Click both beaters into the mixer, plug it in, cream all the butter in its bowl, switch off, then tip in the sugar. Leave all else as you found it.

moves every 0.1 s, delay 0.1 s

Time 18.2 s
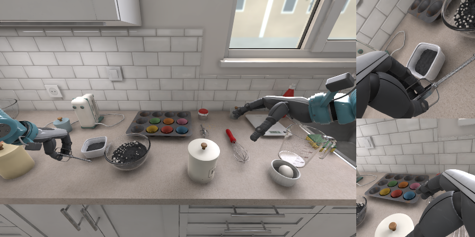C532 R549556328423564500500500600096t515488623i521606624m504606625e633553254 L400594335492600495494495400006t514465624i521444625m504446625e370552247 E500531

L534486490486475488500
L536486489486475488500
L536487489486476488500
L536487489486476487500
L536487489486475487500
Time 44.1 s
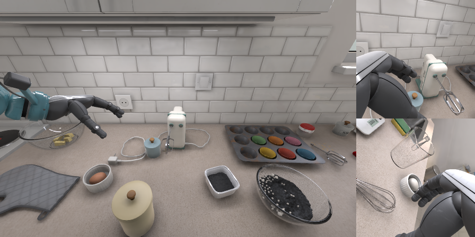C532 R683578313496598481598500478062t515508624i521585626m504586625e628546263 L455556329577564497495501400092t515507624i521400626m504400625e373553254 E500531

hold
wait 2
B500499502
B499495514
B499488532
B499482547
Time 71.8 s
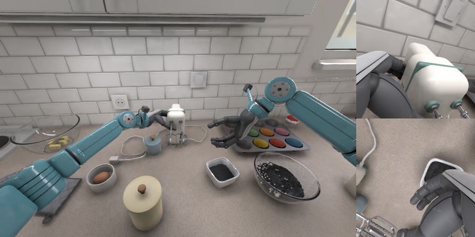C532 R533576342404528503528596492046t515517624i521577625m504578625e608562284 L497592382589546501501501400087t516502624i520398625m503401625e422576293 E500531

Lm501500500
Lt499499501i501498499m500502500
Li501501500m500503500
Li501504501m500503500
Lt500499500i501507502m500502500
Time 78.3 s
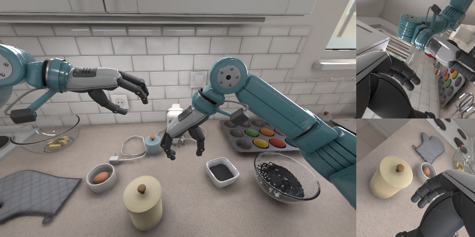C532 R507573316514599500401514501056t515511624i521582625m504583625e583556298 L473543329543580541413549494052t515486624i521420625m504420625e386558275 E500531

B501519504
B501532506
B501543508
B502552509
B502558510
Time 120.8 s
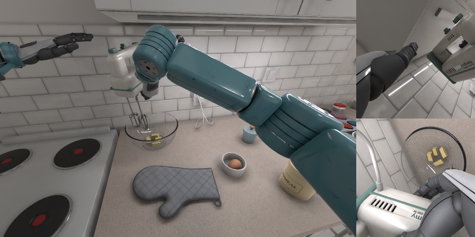C532 R471534364445495583511599513067t515508624i521590625m504591625e554539299 L421526369559563551445577467024t559402579i524368608m504358612e395553284 E500531

Rt506545488 Lt467545497i498559505m502571456
Li500528497
Lm501506485
Li500504499m501502493
Lt498502498i501504499m500500494
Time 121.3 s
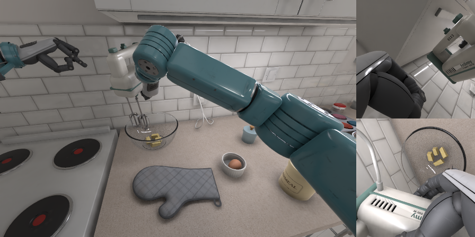C532 R471534364445495583511599513067t515508624i521591625m504591625e554539299 L421526369559563551445577467000t525453583i516447626m506456580e395553284 E500531

R503500505 L504500501t498502499i501503499
R509505519502502502500 L513503505t498502499i500503499m500500498
R514512530502504503500 L522506510t498501499
R514518531502504502500 L526507512
R511522525502502502500 L525507511
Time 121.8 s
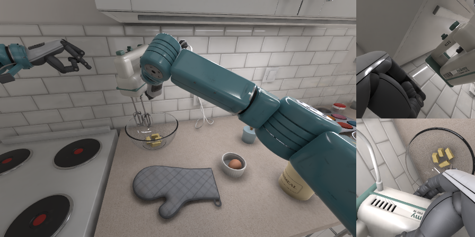C532 R474537372447493585510599514067t515508624i521591625m504591625e555541300 L425528372559563551445577467000t522456581i517452625m506457575e397554285 E500531

R506526516 L524506510
R504528510 L524506510500499500500
R503529507 L526506510
R502529506 L526505509
R501529506 L529503507
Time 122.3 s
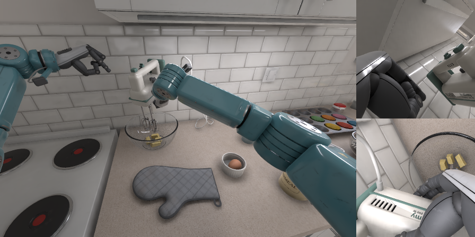C532 R478552381449491585509598515067t516508624i521591625m504591625e557550300 L439531378558563551445577467000t521456581i517452625m506457575e403557289 E500531

R502524505 L533502505
R502512502 L537501503
L540499501
L541498499e510503504
L538498498
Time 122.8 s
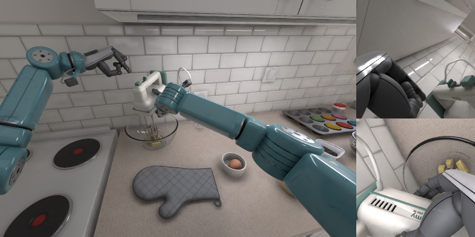C532 R479563383449491585509598515067t516508624i521591625m504591625e557556300 L457533381558563551445577467000t521456581i517452625m506457575e410560292 E500531

R499498499 L532499497
L523500497
L511501498
hold
hold
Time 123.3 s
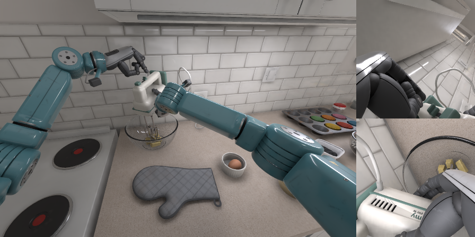C532 R479563383449491585509598515067t516508624i521591625m504591625e557556300 L471533381558563551445577467000t521456581i517452625m506457575e414561294 E500531

hold
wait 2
R501497499 L500499498
hold
hold
L500499499
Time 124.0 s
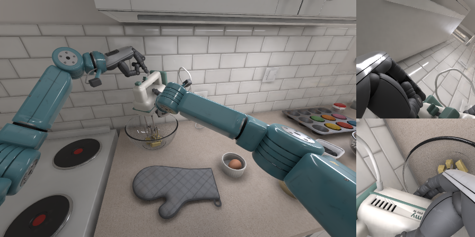C532 R479563383449492585509599515067t516508624i521591625m504591625e557555300 L471533380558563551446577467000t521456581i517452625m506457575e414561294 E500531

hold
hold
L501502500
L501507502
L502510503
L501510503
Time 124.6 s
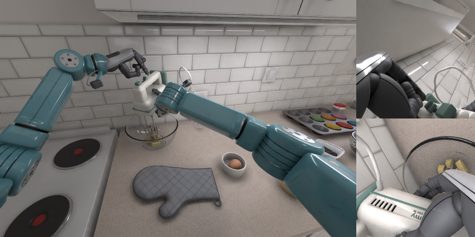C532 R479562383449492585509598515067t516508624i521591625m504591625e557555300 L472535381558563551445577467000t521456581i517452625m506457575e414562294 E500531

L500507499
L498504494
L496501490
L496501490
R500497500 L498501493i500501500
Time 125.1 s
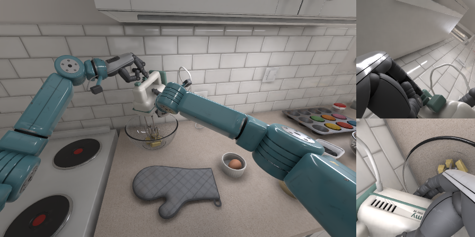C532 R479562383448491585509598515067t514509624i521590625m504591625e557555300 L471537379558563551446577467000t521456581i517451625m506457575e413565292 E500531

hold
Li501503499
Rt509544489i498465495 Li501504499
hold
hold
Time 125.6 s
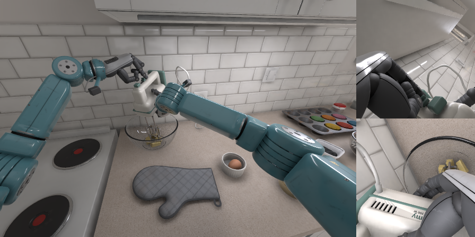C532 R479562383448491585509598516067t513509624i521591625m504591625e557556300 L470538378558563551446577467000t521456581i517452625m506457575e411566292 E500531

Li500503499
hold
Rt510544488
hold
L499500498i501504499
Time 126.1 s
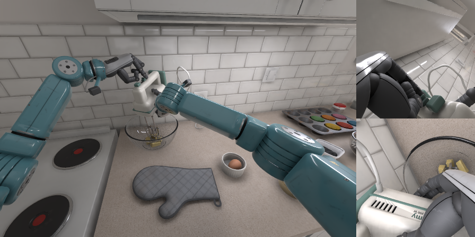C532 R479562383448491585509598516067t514509624i520591625m504591625e557556300 L470538378558563551446577467000t521456581i517451625m506457575e411566292 E500531

L499500497
L498500496i501505498
L498500496
L499500496
Li501506498
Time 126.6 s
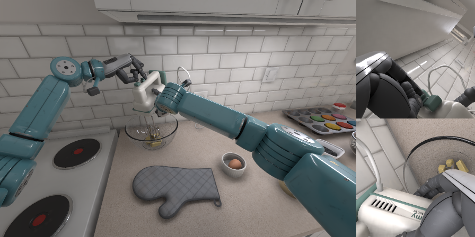C532 R479562383448491585509598516067t515509624i520591625m504591625e557555300 L470538377558563551446577467000t521456581i517452624m506457575e410566291 E500531

hold
hold
Li500504499
hold
Li500502499
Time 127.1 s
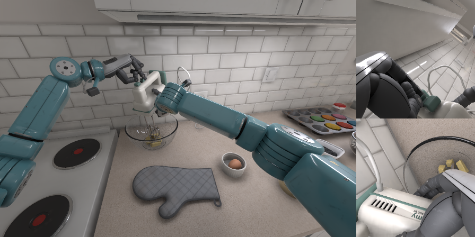C532 R479562383449491585509598516067t515509624i520591625m504591625e557555300 L470538377558563551446577467000t521456580i517454624m506457575e410567291 E500531

hold
hold
L495491499
L488483498i500501500
L476483494
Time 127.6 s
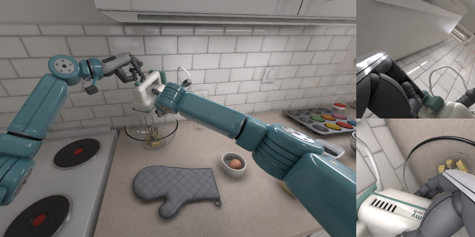C532 R479562383449491585509598516067t516509624i520591625m504591625e557555300 L469536377558563551446577467000t521456580i518455623m506457575e410566291 E500531

R500498498 L466488491
R499501495 L461492490i500499500
R499503493t501544489i500464495 L463493490i500498501
R501504493 L477496493
R504504495 L492498497
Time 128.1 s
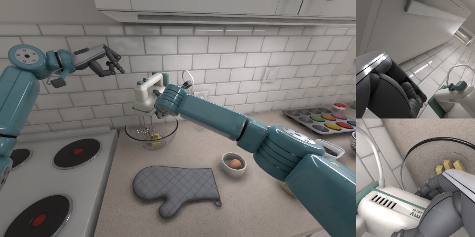C532 R479564381449492585509599515066t520509625i519591625m503590625e558556300 L451531373558563551446577467000t521456580i518455624m506457575e403563288 E500531

R507505499 Li499498501
R510504504t501544488 L501499499
R510504509
R508505513
R504504515t500545488
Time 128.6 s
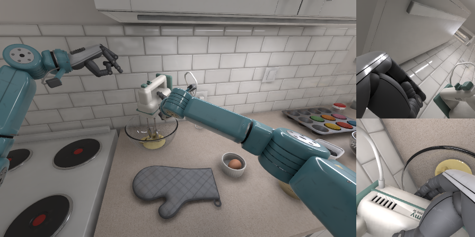C532 R483567384449491585508599515067t518509624i520591625m503590625e561558300 L450530373558563551445577467000t521456580i517452624m506457575e402563287 E500531

R500498515
R496496512
R493497508
R490497504
R489497500t502544489i501464495e489493500
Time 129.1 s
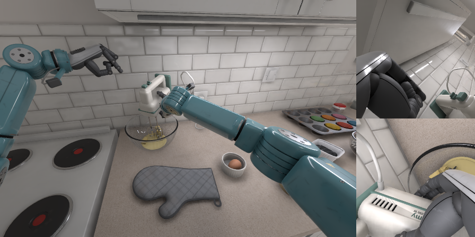C532 R482568390449492585509599515067t516509624i520591625m503591625e556557300 L450531373558563551445577467000t521456580i517452624m506457575e402563287 E500531

R488497495e493491500
R488498491e496490500
R488498487e500490500
R490497484e502489501
R493497482e506490501
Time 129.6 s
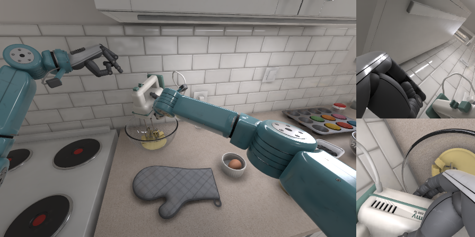C532 R475568386449491585509598515067t512509624i522591625m504591625e553553300 L450531373558563551446577467000t521456580i517452624m506457575e402563287 E500531

R495498482t507544489m500478497e506493501
R498499483
R501497484
R505497487t508544489
R507497490
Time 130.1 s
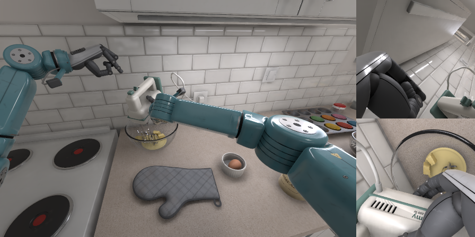C532 R474568377449491585509598515067t512509624i522591625m505591625e556550300 L450531373558563551446577467000t521456580i517452624m506457575e402563287 E500531

R509498495
R510498499
R512498504
R512497508t508544489i498464495
R512498512
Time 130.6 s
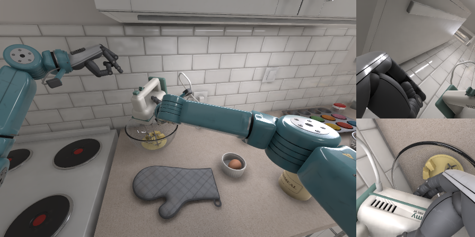C532 R480568377449491585509598515067t514509624i522591625m505591625e562550301 L450531373558563551446577467000t521456580i517452624m506457575e402563287 E500531

R510498514
R508498516
R505497517
R502497516
R499497515
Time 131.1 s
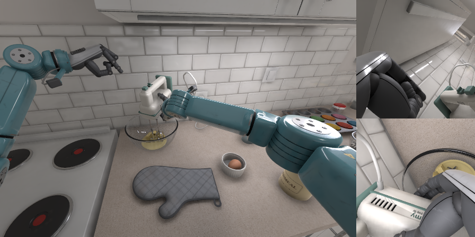C532 R484568386449491585509598515067t517508625i521591625m504591625e563550301 L450531373558563551445577467000t521456580i517452624m506457575e402563287 E500531

R496497512
R493497508
R490498503t503544488
R489498500
R488498495
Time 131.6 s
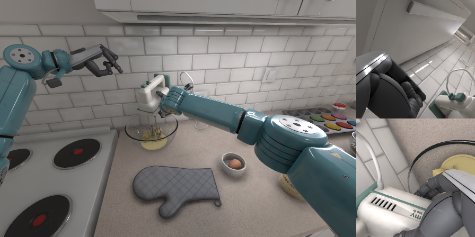C532 R480568390449492585509599515067t517508625i521591625m504590625e556550300 L450531373558563551445577467000t521456580i517452624m506457575e402563287 E500531

R488497491
R488497487
R490497485
R492498482
R495498482
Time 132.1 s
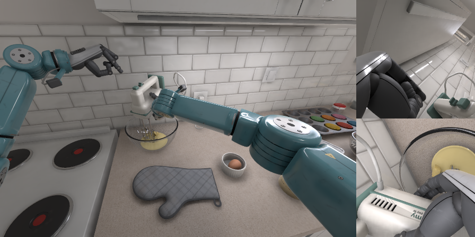C532 R475568385449491585509598515067t516509624i521591625m504591625e553550300 L450531373558563551446577467000t521456580i517452624m506457575e402563287 E500531

R498498482
R501498484
R504498487
R507497490t503544488
R510498495
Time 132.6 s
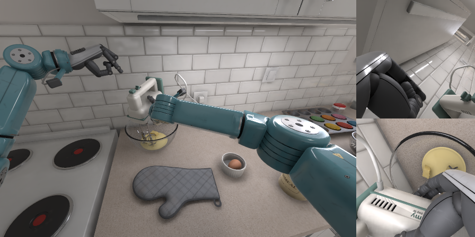C532 R475568376449491585509598515067t516509624i521591625m504591625e558550300 L450531373558563551446577467000t521456580i517452624m506457575e402563287 E500531

R511498499
R512498504
R512497508
R511497512
R510497514
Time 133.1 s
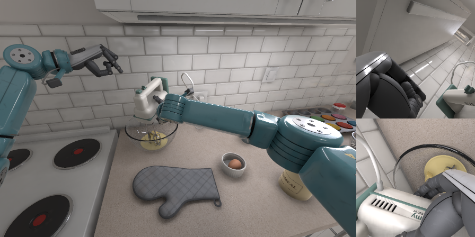C532 R481568378449492585509598515067t515509624i521591625m504591625e563550301 L450531373558563551446577467000t521456580i517452624m506457575e402563287 E500531

R508497516
R506498517
R502498516
R499498515
R495497512
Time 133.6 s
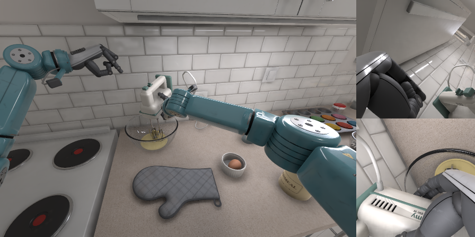C532 R484568387449492585509599515067t515509624i521591625m504591625e562550300 L450531373558563551445577467000t521456580i517452624m506457575e402563287 E500531

R493497508
R490497503
R489498500
R488498496
R488498491
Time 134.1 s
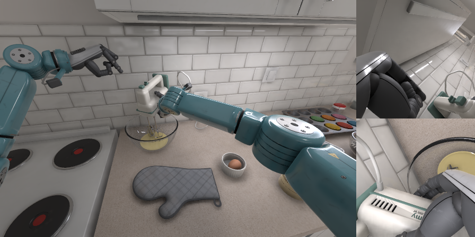C532 R479568390449491585509598515067t515509624i521591625m504591625e555550300 L450531373558563551445577467000t521456580i517452624m506457575e402563287 E500531

R489497487
R490497484
R492498482
R495498482
R498498483
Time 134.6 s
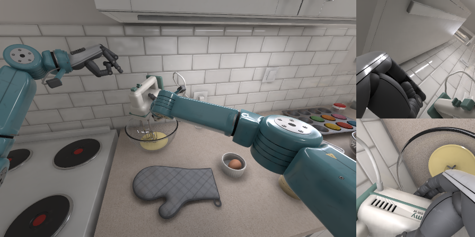C532 R474568383449491585509598515067t515509624i521591625m504591625e554550300 L450531373558563551446577467000t521456580i517452624m506457575e402563287 E500531

R501497484
R504498487
R506498490
R505498494
hold
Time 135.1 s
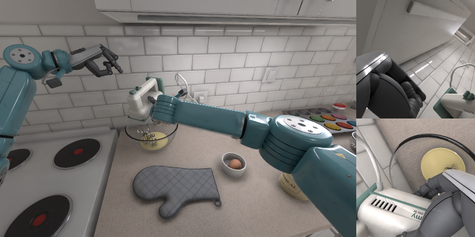C532 R476568376449491585509598515067t515509624i521591625m504591625e559550300 L450531373558563551446577467000t521456580i517452624m506457575e402563287 E500531

hold
hold
hold
hold
hold
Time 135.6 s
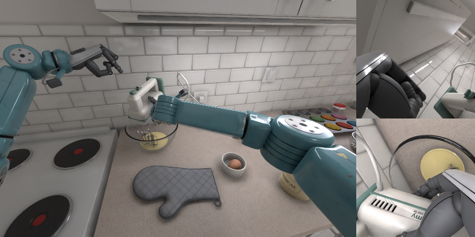C532 R476568376449491585509598515067t515509624i521591625m504591625e560550300 L450531373558563551446577467000t521456580i517452624m506457575e402563287 E500531

hold
L509504493
L518510486e492513492
L522513484
L522513484
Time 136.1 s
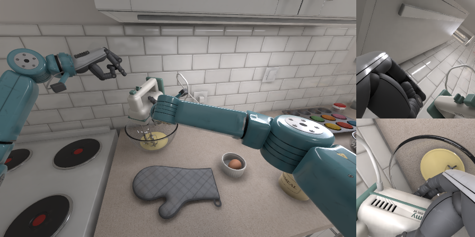C532 R476568376449492585509598515067t515509624i521591625m504591625e559550300 L455533369558563551445577467000t521456580i517452624m506457575e401565286 E500531

L522512484
L520511485
Rt506544488 L512507490
L505502495
hold
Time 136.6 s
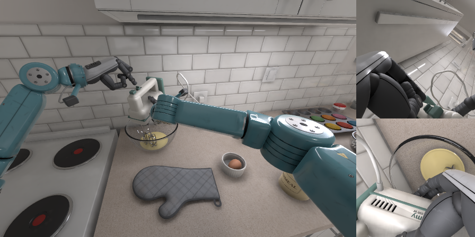C532 R476567376449491585509598515067t515509624i521591625m504591625e560550300 L464539363558563551446577467000t521456580i517452624m506457575e399571282 E500531

hold
hold
hold
hold
hold
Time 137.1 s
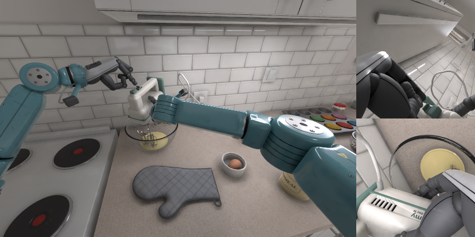C532 R476568376449491585509598515067t516509624i521591625m504591625e560550300 L464539363558563551446577467000t521456580i517452624m506457575e399572282 E500531

hold
hold
hold
hold
hold
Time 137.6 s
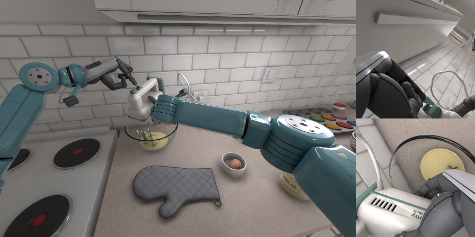C532 R476568376449491585509598515067t516509624i521591625m504591625e560550300 L464538363558563551446577467000t521456580i517452624m506457575e399571282 E500531

hold
L500505500
L500510500
L500511500
L500510501
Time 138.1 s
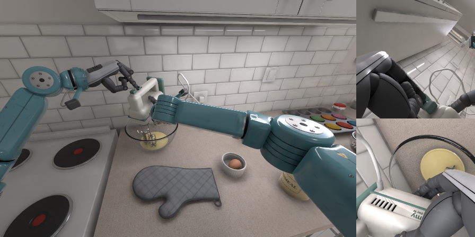C532 R476568376449491585509598515067t516509624i521591625m504591625e560550300 L464541363558563551445577467000t521456580i517452624m506457575e399573282 E500531

L502506504
Rt504544488 L504501508i500501500
L505499509
R499497499501500501500 L505499510
L505499510i500498501
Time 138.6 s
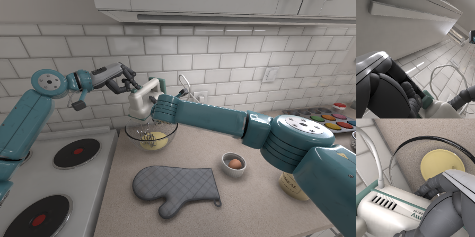C532 R476568376449492586509599515067t518509624i521591625m504591625e559550300 L466543367559563551446577467000t521456580i518454624m506457575e401574283 E500531

Rt501544489 L505499510
L503500507
Li499497501
Li499497501
Rt499543488i500463495 L500500498
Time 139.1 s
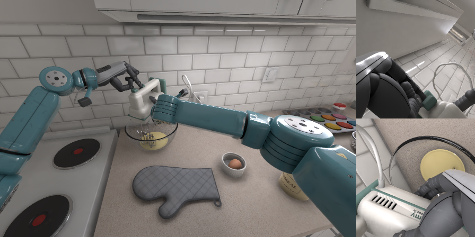C532 R476568376449492586509599514067t518509625i520591625m504591625e559550300 L467542370559563551445577467000t521456580i518454624m506457575e404572286 E500531

L497499492i499496501
L494497486i499495501
L494490486
L496485489i499497501
L498488494i500498501
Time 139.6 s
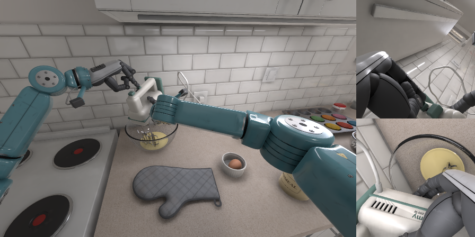C532 R476567376449491586508598515067t511509624i521591625m504592625e559550301 L465540365558563551446577467000t521456580i517453624m506457575e401572283 E500531

Rt507544489m500477496 Li500499500
Li500501500
hold
Rt508544489
hold
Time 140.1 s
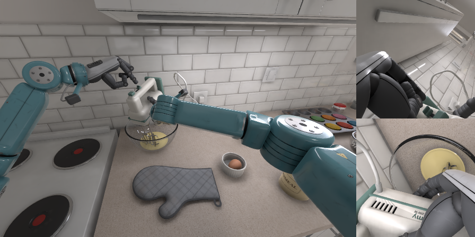C532 R476568376449491586509598515067t512509624i522591625m504592625e559550300 L465538365558563551446577467000t521456580i517452625m506457575e400571283 E500531

hold
hold
hold
Rt507544489m500478496
L490498501
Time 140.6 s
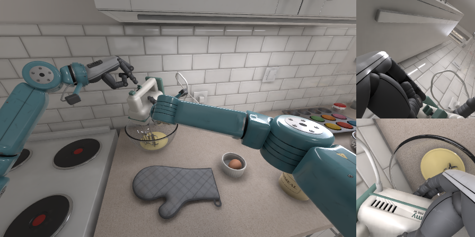C532 R476568376449491586509598515067t513509624i521591625m504591625e559550300 L465538365558563551446577467000t521456580i517452625m506457575e400571283 E500531

L471496506
R500491500 L459496501
R500481500 L458499486
R500472499 L467504469e471507471
R499470498 L479509454
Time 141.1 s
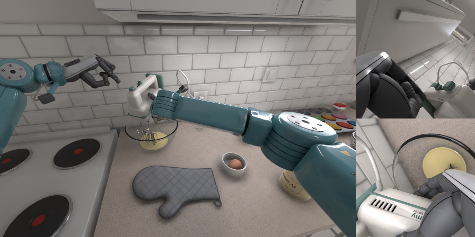C532 R476563376449491586508598515067t515509624i521591625m504591625e559549300 L448537362558563551446577467000t521456580i517452625m506457575e395571280 E500531

R498468496 L488511446500500500500
R498464493t507544489 L492512443
R496460489 L495509454
R494460485e496474496 L498504476
R492463482e495474495
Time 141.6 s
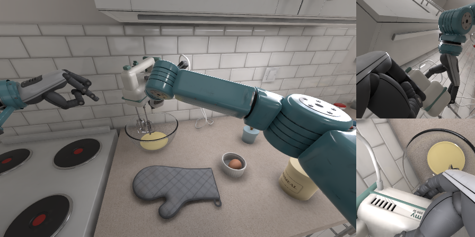C532 R474545372449491586508598515067t517509624i521591625m504591625e558539300 L442543337558563552446577467000t521456580i517452624m506457575e379576257 E500531

R491466479e494478495 L501500500
R492474481e493487497
R495486489e495495499
Re499498500 Le501501501
hold
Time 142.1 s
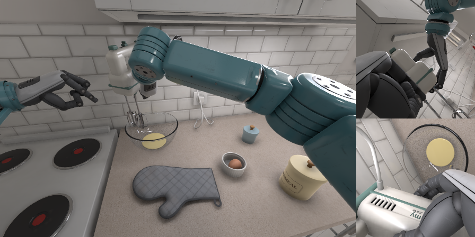C532 R471533364449491586509598515067t517509624i521591625m504590625e555530298 L442543337558563551446577467000t521456580i517452624m506457575e379576256 E500531

Rt503544489m500479497
hold
B500497501
B500492502
B500486504
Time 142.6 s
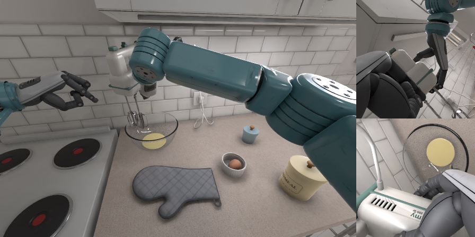C532 R471534365449491586509598515067t517509624i521591625m504591625e556530298 L442543337558563551446577467000t521456580i517452624m506457575e379577256 E500531

B500479507
B500473509
B501467511
B501462512
B501457514
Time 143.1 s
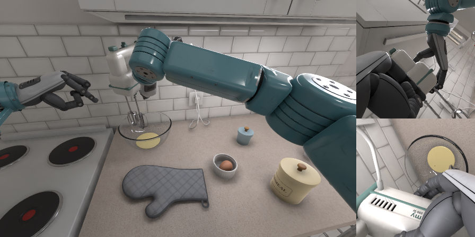C532 R471534365449491586509598515067t517509624i521591625m504591625e554530298 L442543337558563551446577467000t521456580i517452624m506457575e378577256 E500531

Rt503544489 B501452516
B501447517
B501443518
B501440520
B501437521
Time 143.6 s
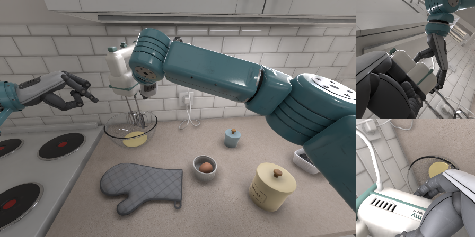C532 R471534365449491586508598515067t515509624i521591625m504591625e553530297 L442543337558563551446577467000t521456580i517452624m506457575e376577257 E500531

B502434521
B502432522
B502431523
B502430523
R500498499 B502429523
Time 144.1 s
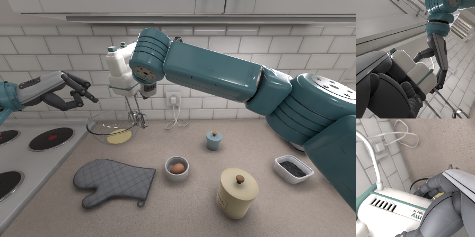C532 R471534365449491586508598515067t515509624i521591625m504591625e552530297 L442543337558563551446577467000t521456580i517452624m506457575e376577257 E500531

B501430523
B501431522
B502433522
B502435521
B501437520
